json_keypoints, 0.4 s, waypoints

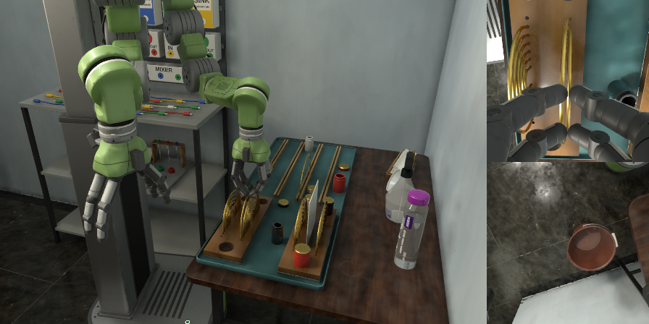R 202 -536 275, 0 0 -100, 48 88 0, 126, tips 18 -74 147, 18 74 147, -18 74 147, -18 -74 147. L 377 -195 140, 0 0 -100, 98 -18 0, 0, tips 18 8 147, 18 -8 147, -18 -8 147, -18 8 146. Base. Camera 511 -1138 698, -14 88 -45, 99 16 -1
{"right": {"points": [202.4, -536.6, 394.6, 166.9, -600.1, 274.4, 237.2, -472.0, 274.8], "thumb": [18.4, -73.8, 146.7], "index": [18.4, 73.7, 146.7], "middle": [-18.4, 73.7, 146.7], "ring": [-18.4, -73.7, 146.7]}, "left": {"points": [377.2, -194.8, 259.9, 386.8, -196.4, 139.9, 366.9, -192.9, 139.9], "thumb": [18.4, 8.0, 146.6], "index": [18.4, -8.2, 146.8], "middle": [-18.4, -7.6, 146.7], "ring": [-18.4, 8.2, 146.5]}, "base": [0.0, 0.0, 0.000]}

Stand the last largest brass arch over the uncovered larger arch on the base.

{"right": {"points": [202.4, -536.7, 394.6, 166.9, -600.1, 274.4, 237.1, -472.0, 274.8], "index": [18.4, 73.6, 146.7], "middle": [-18.4, 73.6, 146.7]}, "left": {"points": [389.2, -169.2, 284.2, 407.5, -172.8, 164.4, 373.9, -166.8, 164.0], "thumb": [18.4, 15.0, 146.6], "index": [18.4, -15.2, 146.8], "middle": [-18.4, -14.7, 146.7], "ring": [-18.4, 15.2, 146.5]}, "base": [0.0, 0.1, 0.000]}
